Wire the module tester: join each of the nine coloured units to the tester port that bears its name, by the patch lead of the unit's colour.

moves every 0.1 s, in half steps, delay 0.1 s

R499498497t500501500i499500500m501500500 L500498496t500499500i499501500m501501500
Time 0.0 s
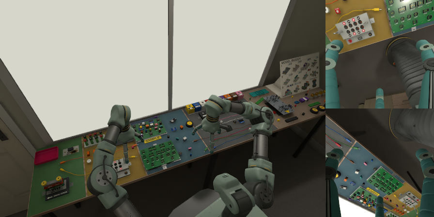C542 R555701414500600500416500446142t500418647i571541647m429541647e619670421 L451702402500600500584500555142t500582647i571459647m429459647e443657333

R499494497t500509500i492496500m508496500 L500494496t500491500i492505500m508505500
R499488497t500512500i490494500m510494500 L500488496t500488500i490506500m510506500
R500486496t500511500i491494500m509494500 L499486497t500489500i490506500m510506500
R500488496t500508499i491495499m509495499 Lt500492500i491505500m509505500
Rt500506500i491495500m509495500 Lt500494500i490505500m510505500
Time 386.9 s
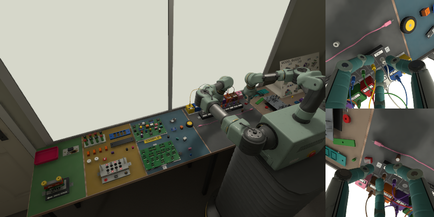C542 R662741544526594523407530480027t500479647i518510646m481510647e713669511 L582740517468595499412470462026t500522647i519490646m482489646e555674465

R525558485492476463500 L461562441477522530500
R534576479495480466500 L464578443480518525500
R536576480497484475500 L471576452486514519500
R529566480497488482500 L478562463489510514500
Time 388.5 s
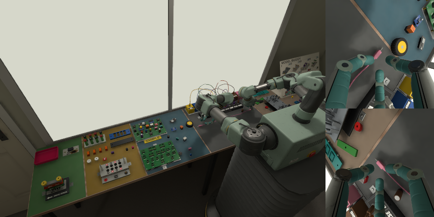C542 R672760542550581529429558460027t500479647i518510646m481510647e704679512 L571759503442581489420441486026t500522647i519490646m482489646e557684465

R520522517509484482500 L473526491498500520500
R515522514507488488500 L481524493
R512524507 L487524494
R508526502502496497500 L491524495501500503500
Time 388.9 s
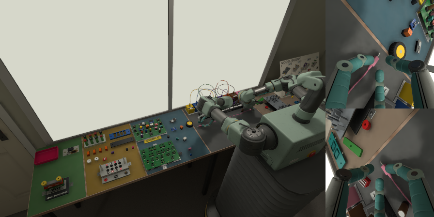C542 R675764545555575537438566458027t500479647i518510646m481510647e703683512 L566764502435575488426434487026t500522647i519490646m482489646e559687466

R505524496 L495524492
R501522491501500498500 L501520491
R498516487 L503516490
R497508489
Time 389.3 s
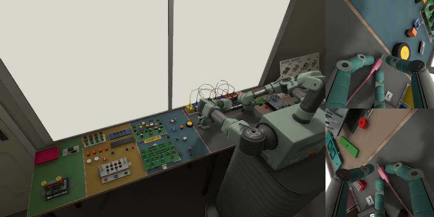C542 R676768545555574538439567457026t500479647i518510646m482510646e703687511 L566768501434574488427433486026t500522647i519490646m482489646e560691465

L503506495
Ri500502501m501503501 Li500498501m500498501
Ri501503502m501504501
Ri501504502m501505501 L500502496i501496501m500496501
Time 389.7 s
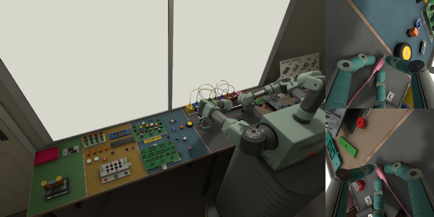C542 R676769545556574538439567458024t500479647i517508646m481507646e702687511 L566769501434574488427433486024t500522647i518492646m482492646e560692465

R500502496t500505499i498501501m505502500 Lt500496500i497498501m503498501
Rt500506500i496500501m506501501 Lt500491500i493501501m507501501
R500504496 Lt500496499i495500499m505500499
Rt500504500i496500500m505500500 Lt500491496i488505495m512504495
Rt500505500i495499500m505499500 Lt500487493i483508490m518508490
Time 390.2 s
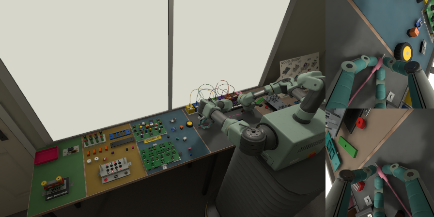C542 R676769544556574538439567458015t500484647i514506646m486506646e702688511 L566769501434574488427433486013t500515646i513494646m486494646e560692465

Rt500502499i498501499m503501499 Lt500487494i483508491m517508491
Rt500505498i493498497m507498497
Rt500508495i487495493m513495493 Lt500495498
Rt500511494i483493490m517493490 L499498497m516505491
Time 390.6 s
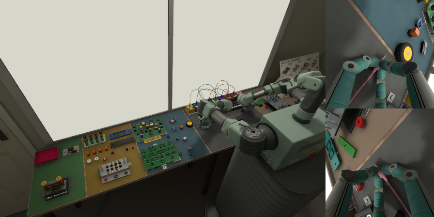C542 R676769544556574538439567458008t500489645i512504646m488504646e702688511 L566769501434574488427433486004t500507642i511497645m489497645e560692465

Lt500496498i484505491
Rt500507496
Rt500506497 Li483505491
Rt500505497i483495490m517495490 Lm517505491
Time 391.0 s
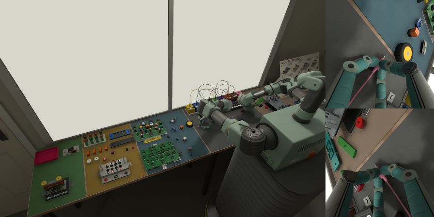C542 R676769544556574538439567458005t500493643i511503645m489503645e702688511 L566769501434574488427433486004t500507642i511497645m489497645e560692465

hold
Li483505490
hold
R499496497 L499496497
R498486496498500503500 L499486497500500496500
R498472496496500507500 L502474497501500494500
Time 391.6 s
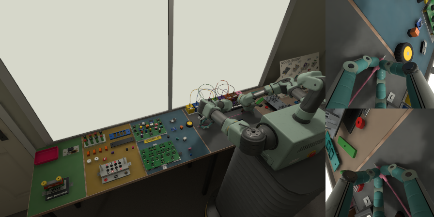C542 R676769544556574538439567458005t500492643i511503645m489503645e702688511 L566769501434574488427433486004t500507642i511497645m489497645e560692465

R496454495494500510500t500504498 L504456498502500489500m518504490
R496442495493500512500i482496490 L504444498503500488500i482504490e469466493
R497442493493500512500m518496490 L504442498504500486500
R496450495494500510500 L504450498503500488500t500497499
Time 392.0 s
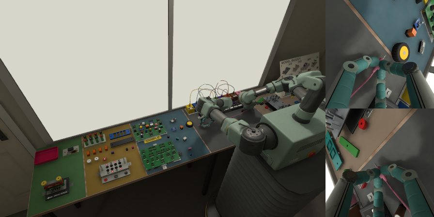C542 R676764544552577536436563456004t500493643i511503645m489503645e705684511 L567764501438577488424437486003t500507642i511497645m489497645e557688465

R498468496 L501468498m518504490
R497482498 L501482498m518503490
Rt500503499
R499496497
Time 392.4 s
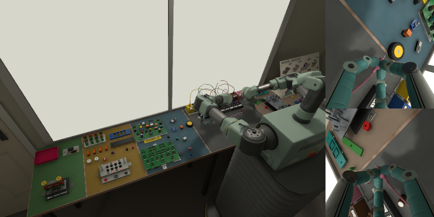C542 R675758544548581534434559454004t500493643i511503645m489503645e709679511 L568758501442581489421441485003t500506643i511497645m489496645e554683464

Ri481496490
hold
Rm519496489 Li481503489
Ri481496489
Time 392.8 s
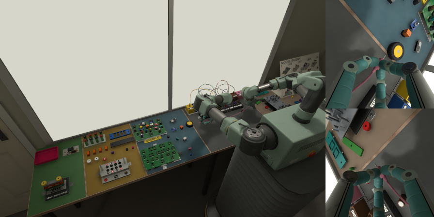C542 R675758544549581534434559454004t500493643i511503645m489503645e708679511 L568758501442581489421441485003t500506643i511497645m489496645e554683464

L498498496
Lt500498499i481503490
Rt500502499i480497489m519496489 Lm519503490
L498498496
hold
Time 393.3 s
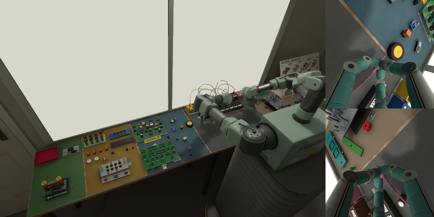C542 R675758544549581534434559454004t500493643i511503645m489503645e708679511 L567758501442581489421441485003t500506643i511496645m489496645e553683464

Lm518503490
hold
R499488497499502502500m519497489 L501490498501500498500t500499499i481503489
R500474500501504505500t500501499 L503478499503498495500m519503490
R499450502502508513500 L505452503509494489500
